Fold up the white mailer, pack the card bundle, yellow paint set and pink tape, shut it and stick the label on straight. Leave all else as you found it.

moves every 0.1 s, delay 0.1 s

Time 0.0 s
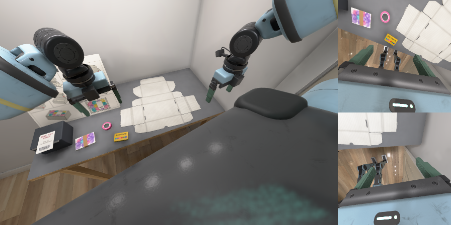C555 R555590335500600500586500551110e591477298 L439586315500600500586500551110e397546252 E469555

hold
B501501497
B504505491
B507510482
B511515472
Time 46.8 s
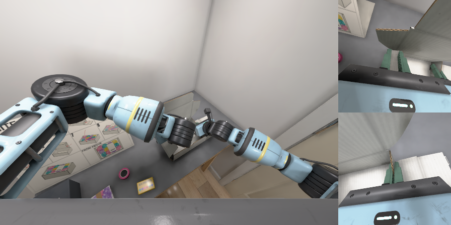C547 R534637350462566565586500551002e614594265 L492613324465577554585500553026e438547302 E500547

L500521501502503497540e497508499
L494522498503505495521
L495521499504507493500
L500519502504508493481
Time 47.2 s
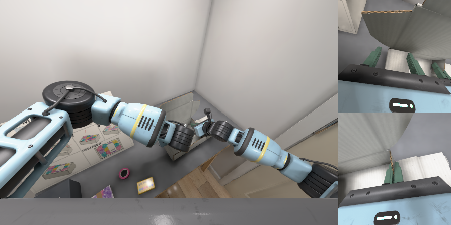C547 R534637351461566565586500551002e614594265 L493620325469576557586496551071e437551302 E500547

L505512504503506495500
L507507504501502498489
L505510502499498502500
L501514499496494506492
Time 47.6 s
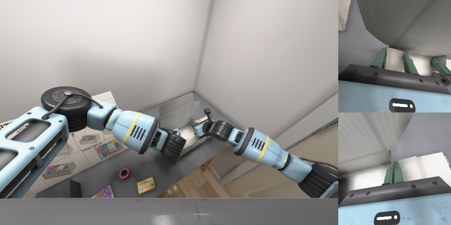C547 R534637351462566565586500551002e614594265 L494627326482575563590486542046e434555302 E500547

L499516497495492507500e519509499
L499517496495493507492
L497516497496495505500
L497514498498498501496
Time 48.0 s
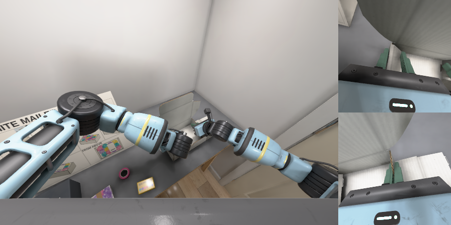C547 R535638351462567564586500551002e614594265 L493633325467576556586498552031e441558301 E500547

L496512499
L495510500500500500497
L495506499
L494503499499500500490
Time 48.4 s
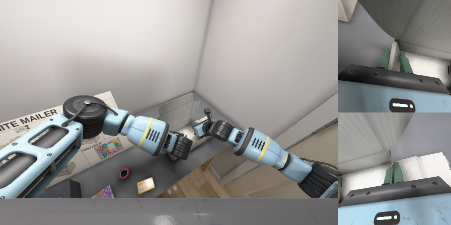C547 R534638351462566564586500551002e614594266 L492636324466576555585499553027e442561301 E500547

L494500499498500501490
L495499499498499502490
L496498500499499502490
L497499500499499502491
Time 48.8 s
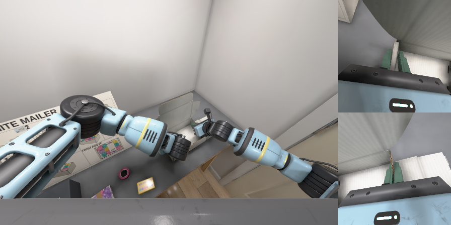C547 R534637350462566564586500551002e614594265 L491636324467576555585498553018e440561301 E500547

L498499501499500501493
L500500501499500501495
L500500501499500500495
hold
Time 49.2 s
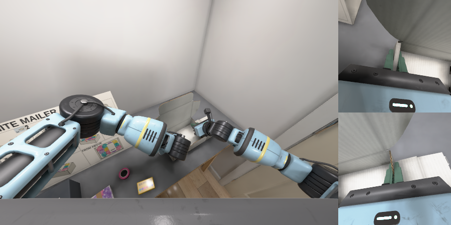C547 R534637350462566565586500551002e614594265 L491636323466576555585500553009e440560301 E500547

hold
L500507500
L500514500e504506499
L500520500500499500500e506509498
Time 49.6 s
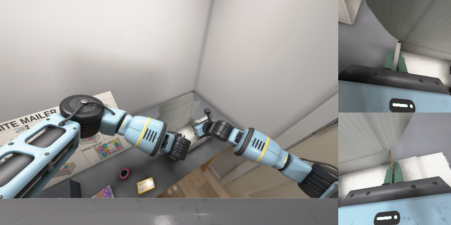C547 R534637351462566565586500551002e614594265 L491636324466576555585500553009e440560301 E500547

L500526500
L499526500
L499523500500499499510
L499522500500499500505
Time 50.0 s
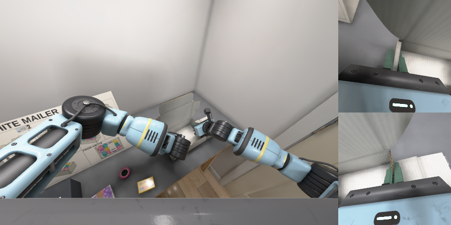C547 R535638351462566565586500550002e614594266 L491638324466576555585501552010e441561301 E500547

hold
L498518501
hold
L497508502
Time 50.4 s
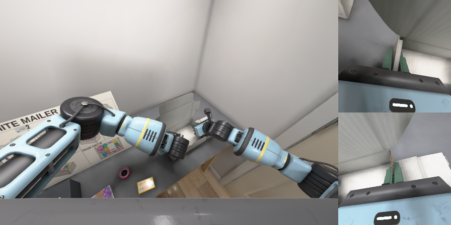C547 R535638351462566565586500550002e614594266 L491640324469580552585499552015e439562301 E500547

L497499502
L497494502
L498493502505499503485
hold
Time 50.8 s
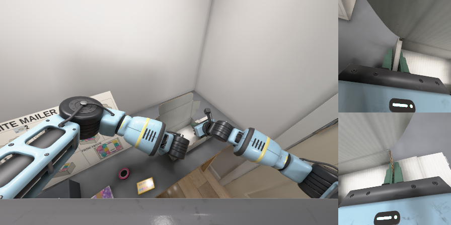C547 R534637350462566565586500551002e614594265 L491638323467579553585500552015e439561300 E500547

hold
hold
hold
hold
R498505500500502500500
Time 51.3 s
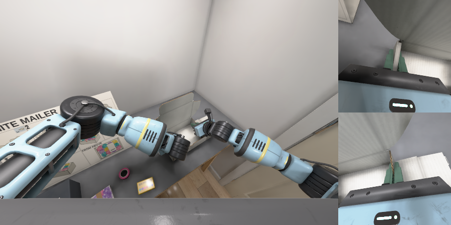C547 R534637350461565565586500551002e614594265 L490637323466577554585500553009e440561301 E500547

R498505500500504500520
R498505500500503500500
hold
hold
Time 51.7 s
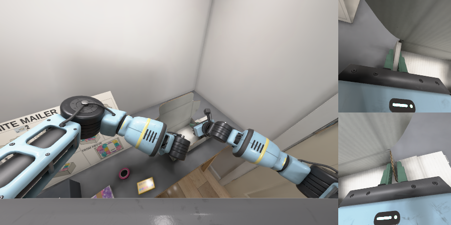C547 R534637350464565567588500548022e613595265 L490637323466577554585500553009e440561301 E500547

R501502498
R507491486
R514477474500500500478
R517465474e528479487
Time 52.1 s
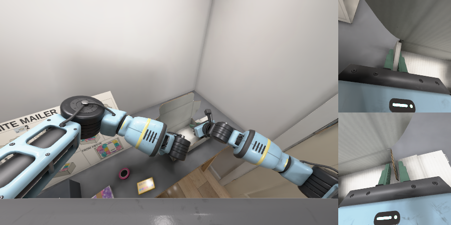C547 R535635347464565567588500548022e615595262 L491637323466577554585500552009e440561300 E500547

R519463482499500499500
R525471502495498497500
R532481520491496496500 L499501500
R534486528491496496500 L495499501500503500500
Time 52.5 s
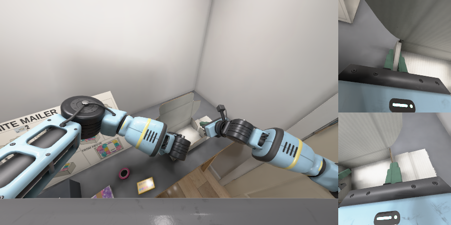C547 R544621341464568565587499549000e626584260 L491637324466576555585500553009e440561301 E500547

R533490527490497495500 L490498501500507500500e487491502
R528498521486502493500 L487498500500509500500e483489502
R522504516482507491500 L486499500500509500500e481491501
R519508512480509490500 L488502501500507500500e484494500
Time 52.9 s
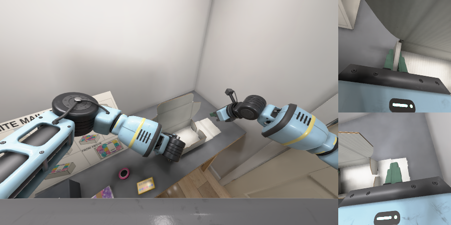C547 R559617353469580551586501551000e626575267 L487636324471576557589500545009e435558301 E500547

R517510510482509491500 L491503501500505499500
R514520508487507494500 L495502500501503497500
R510531506492504496500 L498501499502501496500
R506542503496502498500 L500500499501500497500
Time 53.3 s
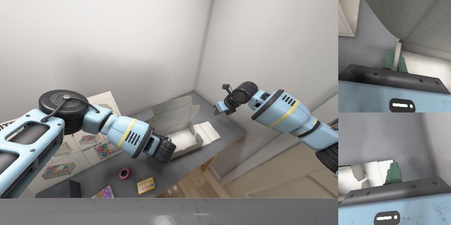C547 R565621357485593533592501540000e618573277 L483637324476577560593499538009e429556301 E500547

R503547501499501499500
R501532500
hold
hold
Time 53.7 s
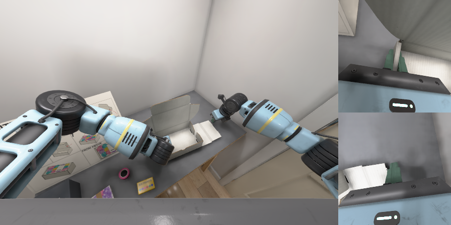C547 R568639358488595528593500538000e614579277 L483637323479577560593496538009e428557301 E500547

hold
hold
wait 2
R501499500
hold
